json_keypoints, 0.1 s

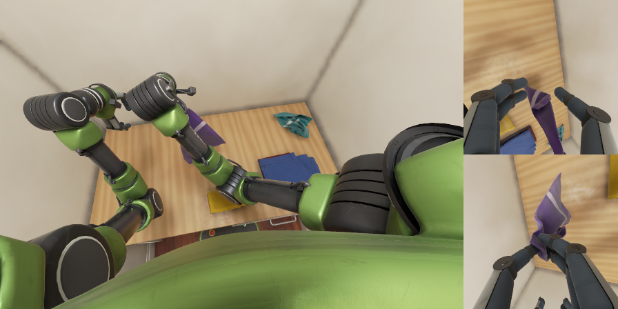R 536 94 1266, 36 0 -93, -93 7 -36, 0, tips 0 -5 146, 12 4 146, -12 5 148. L 536 268 1256, 34 0 -94, 89 -34 32, 42, tips 0 31 145, 12 -29 146, -12 -29 146. Base. Head -12 64. Camera 95 -11 1722, 43 -9 -90, -21 -98 0
{"right": {"points": [492.5, 94.2, 1377.7, 545.2, 93.2, 1269.5, 526.6, 94.6, 1262.2], "thumb": [0.0, -4.6, 145.9], "index": [11.5, 3.6, 146.4], "middle": [-11.5, 5.3, 147.5]}, "left": {"points": [495.8, 268.0, 1369.2, 564.1, 257.6, 1266.2, 508.7, 278.7, 1246.4], "thumb": [0.0, 30.6, 145.3], "index": [11.5, -28.9, 146.1], "middle": [-11.5, -29.1, 146.4]}, "base": [0.0, 0.0, 0.000], "head": [-0.211, 1.116]}

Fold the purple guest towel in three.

{"right": {"points": [492.1, 95.4, 1383.1, 545.7, 94.8, 1275.2, 527.1, 96.1, 1267.9], "thumb": [0.0, 26.4, 125.2], "index": [11.5, -19.9, 133.1], "middle": [-11.5, -19.9, 132.4]}, "left": {"points": [496.2, 266.8, 1370.1, 563.5, 256.8, 1266.7, 509.9, 277.2, 1247.5], "thumb": [0.0, 29.7, 145.2], "index": [11.5, -28.6, 146.2], "middle": [-11.5, -27.9, 146.4]}, "base": [0.0, 0.1, 0.000]}
